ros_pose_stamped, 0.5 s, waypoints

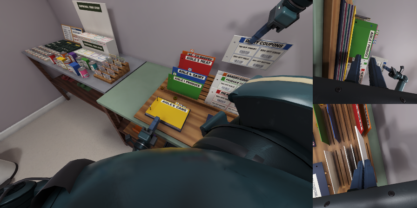R 267 -683 354, 40 -7 -91, 40 -88 25, 2. L 320 -211 73, 44 -89 11, -5 10 99, 18. Base. Head -35 49. Camera 93 -45 515, 54 -38 -75, -58 -81 0
right_pose: {position: {x: 0.2673, y: -0.6829, z: 0.3542}, orientation: {x: 0.951, y: 0.227, z: 0.191, w: 0.084}}
right_gripper: {position: 0.0015}
left_pose: {position: {x: 0.3198, y: -0.2112, z: 0.0725}, orientation: {x: 0.651, y: 0.150, z: 0.168, w: 0.725}}
left_gripper: {position: 0.0175}
base: {forward: 0.0000, left: 0.0000, turn_left: 0.000}
head: {pan: -0.619, tilt: 0.852}

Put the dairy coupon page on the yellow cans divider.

right_pose: {position: {x: 0.2960, y: -0.5914, z: 0.3501}, orientation: {x: 0.963, y: 0.207, z: 0.165, w: -0.056}}
right_gripper: {position: 0.0000}
left_pose: {position: {x: 0.3316, y: -0.1778, z: 0.1266}, orientation: {x: 0.511, y: 0.115, z: 0.188, w: 0.831}}
